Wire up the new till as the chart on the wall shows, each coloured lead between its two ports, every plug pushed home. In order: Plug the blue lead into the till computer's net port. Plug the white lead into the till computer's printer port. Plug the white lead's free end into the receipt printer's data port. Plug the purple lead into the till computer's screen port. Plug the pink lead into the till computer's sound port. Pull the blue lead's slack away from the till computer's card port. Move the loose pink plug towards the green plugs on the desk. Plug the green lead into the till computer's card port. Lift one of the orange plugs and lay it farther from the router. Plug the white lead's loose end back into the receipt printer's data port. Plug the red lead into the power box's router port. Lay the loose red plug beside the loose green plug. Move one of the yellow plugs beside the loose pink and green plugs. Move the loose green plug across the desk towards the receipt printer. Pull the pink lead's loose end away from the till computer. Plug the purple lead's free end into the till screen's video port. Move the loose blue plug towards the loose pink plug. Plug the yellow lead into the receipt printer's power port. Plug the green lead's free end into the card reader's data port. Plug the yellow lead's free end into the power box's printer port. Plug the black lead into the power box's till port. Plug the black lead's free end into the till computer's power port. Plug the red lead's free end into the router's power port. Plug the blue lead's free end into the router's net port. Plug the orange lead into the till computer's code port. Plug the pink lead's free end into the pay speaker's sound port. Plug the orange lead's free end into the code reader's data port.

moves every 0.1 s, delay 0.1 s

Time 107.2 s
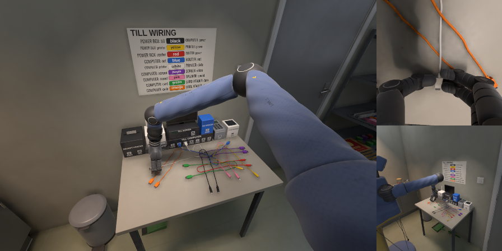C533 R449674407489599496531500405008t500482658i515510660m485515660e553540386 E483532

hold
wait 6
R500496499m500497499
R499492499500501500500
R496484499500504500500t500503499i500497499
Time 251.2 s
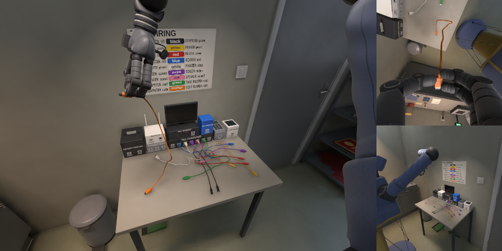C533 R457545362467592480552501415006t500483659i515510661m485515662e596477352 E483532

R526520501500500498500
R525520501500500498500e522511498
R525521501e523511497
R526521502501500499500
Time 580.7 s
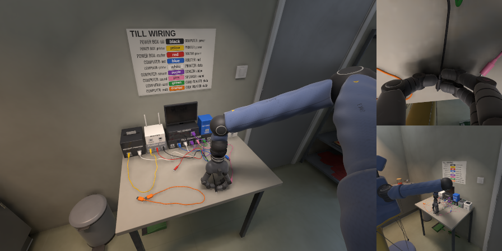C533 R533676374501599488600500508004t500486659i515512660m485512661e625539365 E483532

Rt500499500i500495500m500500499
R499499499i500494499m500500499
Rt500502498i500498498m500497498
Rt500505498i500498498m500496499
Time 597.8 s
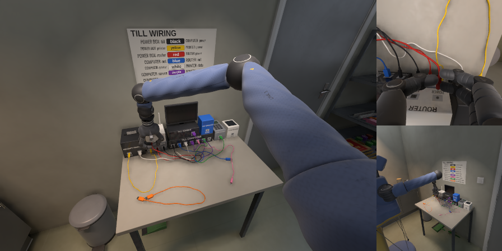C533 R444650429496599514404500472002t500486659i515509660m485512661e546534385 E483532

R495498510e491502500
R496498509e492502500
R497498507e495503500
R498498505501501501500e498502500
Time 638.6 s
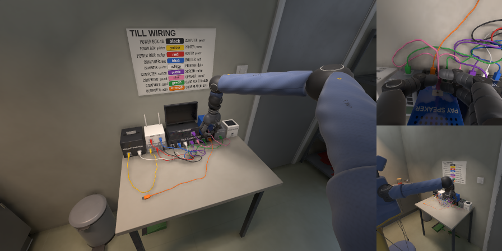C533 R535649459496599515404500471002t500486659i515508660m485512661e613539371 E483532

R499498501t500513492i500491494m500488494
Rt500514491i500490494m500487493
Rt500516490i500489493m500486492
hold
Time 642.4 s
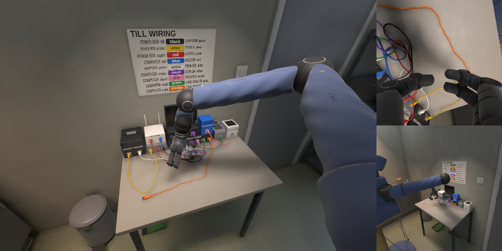C533 R478649390482598504479500402020t500478658i515520660m485520660e594534378 E483532

R457505454499477501500e462502511
R459504457499479501500
R462504459499480502500
R468503465499483502500
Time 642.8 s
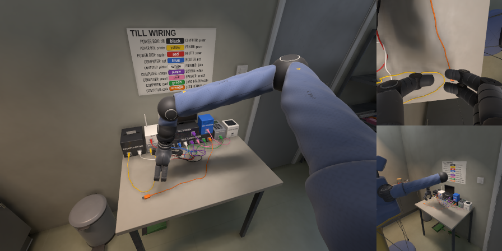C533 R460651372481598498511500401020t500478658i515520660m485520660e577534383 E483532

R474502472500486501500
R483501482500491500500
R491501489e492500502
R496500495499499501500
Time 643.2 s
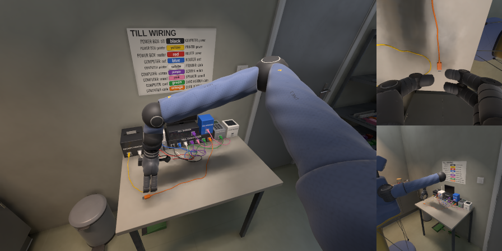C533 R451652362481598494528500404020t500478658i515520660m485520660e568534385 E483532

hold
hold
hold
hold
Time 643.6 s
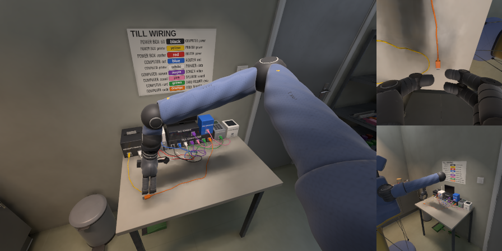C533 R450653362480598493529499404020t500478658i515520660m485520660e568535384 E483532

R499505499501499499500
R499513500501498498500
R499525500502497496500
R499533501503496495500
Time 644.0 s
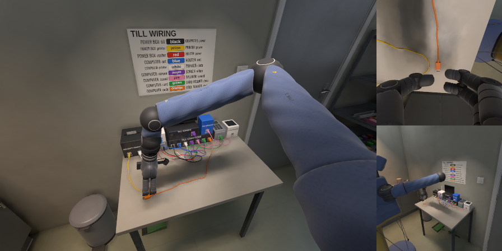C533 R450659362483598494531500405020t500478658i515520660m485520660e564538386 E483532

R498535501502496495500e478516504
R499530500502497496500e483513503
R500522500
R500516499
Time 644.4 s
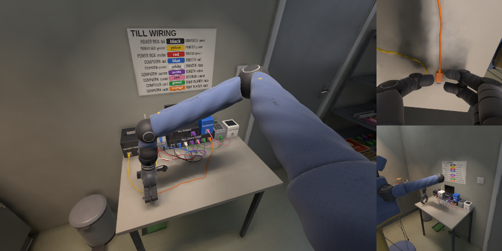C533 R450672363489599496535500406020t500478658i515520660m485520660e557543387 E483532

R500510499
R499505499
R499501499
R499500498
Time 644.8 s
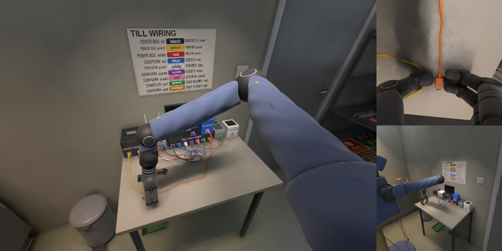C533 R450675363489599496535500406020t500478658i515520660m485520660e556546387 E483532

Rt500504500i500496500m500496500
Rt500505500i500495500m500495500
Ri500495500m500495500
Rt500503500i500495500m500495500
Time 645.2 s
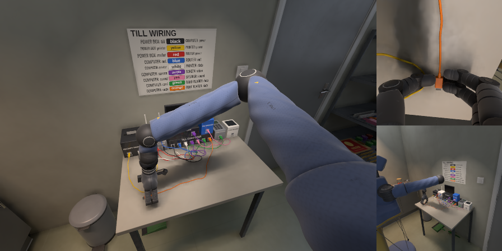C533 R450675363489599496535500406011t500482658i515516660m485516660e556546387 E483532

Rt500498500i500495500m500501500
Ri500495500m500501500
Ri500495500
Ri500495500
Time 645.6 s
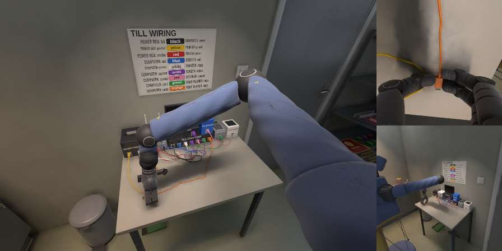C533 R450675363489599496535500406010t500481658i515511660m485517660e556546387 E483532

Rt500502499i500500499m500498499
Rt500505499i500499499m500496499
hold
hold
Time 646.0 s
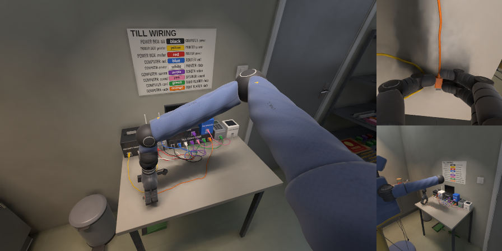C533 R450675363489599496535500406008t500483658i515510660m485515660e556546387 E483532

Rt500503499i500497498m500497499
Rt500504498
Ri500496498m500496498
Rt500505498
R500496499i500495497m500495498
R500493499500502500500t500506497
R502487500500505500500i500494497m500494498
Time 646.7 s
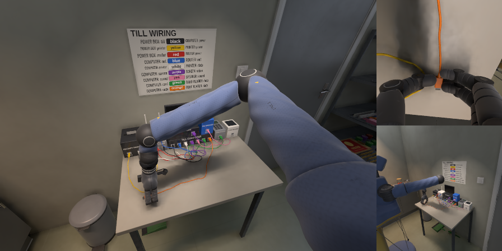C533 R450674363488599496535500406007t500483658i515510660m485515660e556545387 E483532

R507481502500507499500t500507496m500494497
R517474507500512499500
R526471511500517500500t500508496i500493496m500493496e535483495
R535469514500521500500
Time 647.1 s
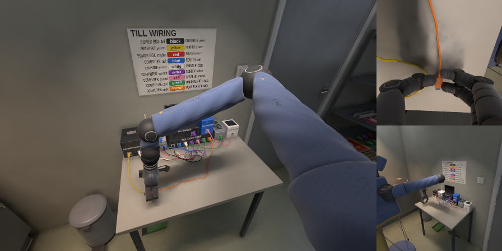C533 R456666365488599498521500402007t500483658i515510661m485515660e566539386 E483532

R541469517500523499500
R545472519500523499500t500510495i500492495m500491496
R547474521500523500500e555489485
R549480523500521499500e555492484
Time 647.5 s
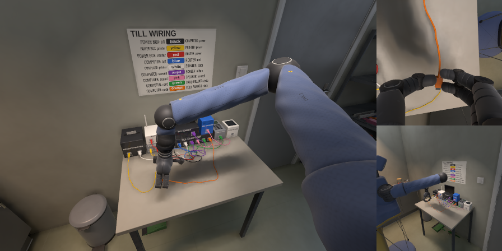C533 R473654372488599502488500401007t500483659i515510661m485515660e588534380 E483532

R550485525500519499500t500511494i500490495m500490495e553495482
R552491526500517499500e553500480
R554492528500516499500e553502478
R555493528500516499500t500513493i500489493m500488494e550504477
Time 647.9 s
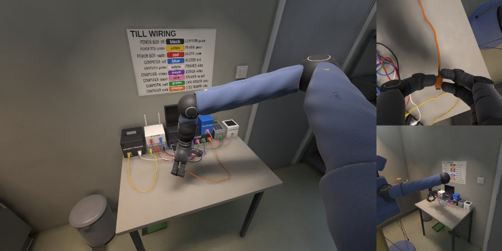C533 R495649384488599505462500408007t500484659i515510661m485515661e610532371 E483532

R554493527500516499500e547505476
R555493528500517499500e547505474
R553493528500516499500t500514491i500487492m500487493e541505475
R553493528501516499500e538505475
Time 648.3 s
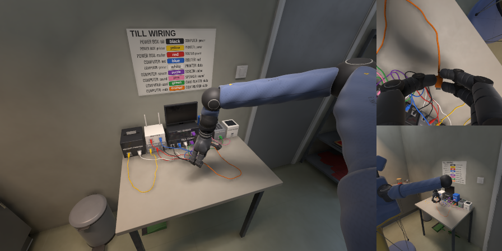C533 R519646396490599506441499420007t500484659i515510661m485515661e629534361 E483532

R554493528501516499500e536507475
R552493528501516499500e531507477
R551496529500515499500e526508480
R546500530500513499500e519508485
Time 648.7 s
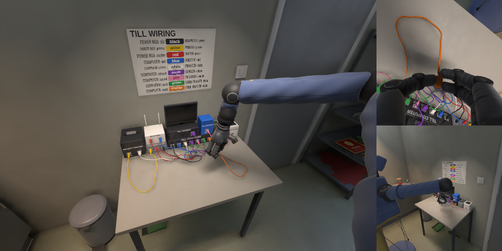C533 R542644408492599509424499435007t500484659i515510661m485515661e643536350 E483532

R542503532501511499500e517508487
R540505533501510499500e512509491
R538507533501509500500e509508493
R538508534502509500500e505507496
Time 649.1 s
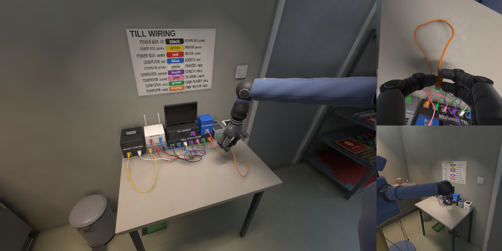C533 R560646422493599509414499448007t500484659i515510661m485515661e648539346 E483532

R538508534502509499500e503506498
R537508533502509499500
R537509533501509500500
R533510534501508501500
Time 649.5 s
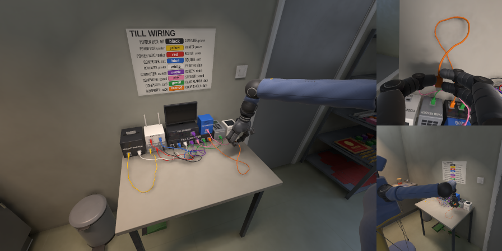C533 R577650436494599511408499460007t500484659i515510661m485515661e649542345 E483532

R527511536501506502500
R517514538501504505500e489508512
R510517540501503507500
R503520538501501508500
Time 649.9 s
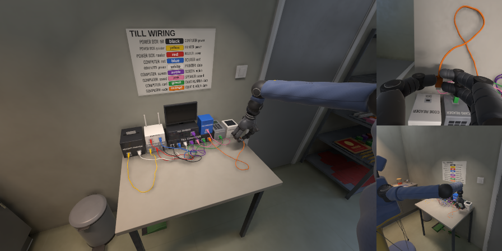C533 R587657452489599511406493468007t500484659i515510661m485515661e645545350 E483532

R498521534501500507500
R495518527501500505500
R493515520
R494510512
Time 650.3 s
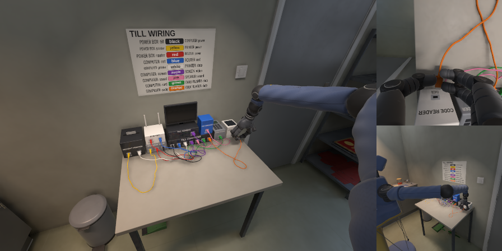C533 R588666465481598510406485469007t500484659i515510661m485515661e637550356 E483532

R496504506501500500500
R498501502
hold
hold
